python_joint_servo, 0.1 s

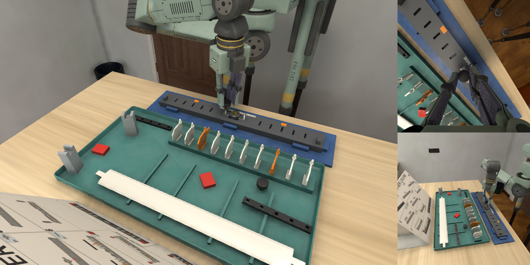R joints 59 102 -57 136 -58 103 -156, 498 56 81, 0 -1 -100, -86 51 0, 24. Torso joints 578. Base. Camera 1009 312 468, -61 -42 -67, -55 83 -2
arm.servo_j([1.029, 1.772, -1.002, 2.367, -1.008, 1.805, -2.715])
arm.gripper.move(0.024)
torso.move(0.578)
base.move(0.000, 0.000, 0.000)

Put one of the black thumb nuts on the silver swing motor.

arm.servo_j([1.030, 1.767, -1.008, 2.373, -1.015, 1.802, -2.713])
arm.gripper.move(0.019)
